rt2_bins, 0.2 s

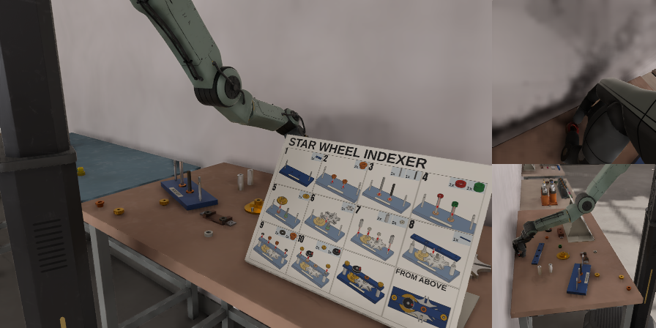R 711 138 2, 0 0 -100, 77 -64 0, 8, tips 23 37 129, 24 73 131, 8 54 77, -13 51 68. Base. Camera -125 -821 442, 47 84 -27, 87 -49 -1

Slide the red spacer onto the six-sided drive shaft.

0 126 129 134 128 128 128 255 128 128 128 128 128 128 128 128 128 128 128 128 128 128 128
